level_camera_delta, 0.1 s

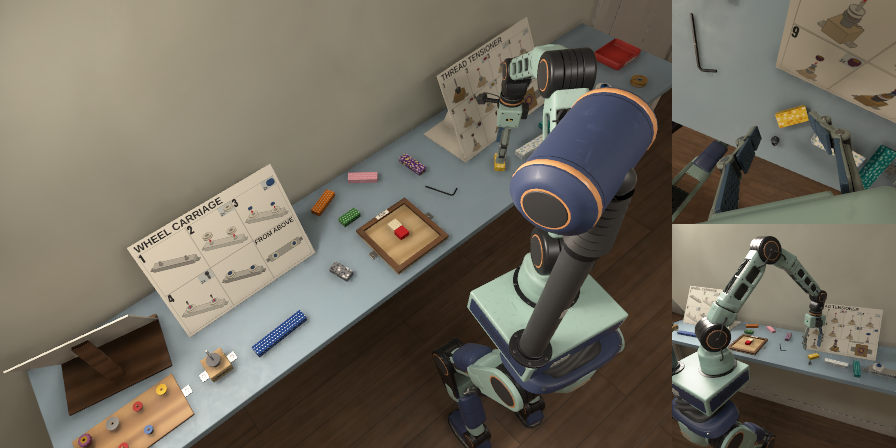R 395 1129 1113, 0 100 -1, 20 1 98, 81. Base. Camera 1217, -8 79 60, 99 10 0

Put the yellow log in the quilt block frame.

R512517509501497499500 B500500500
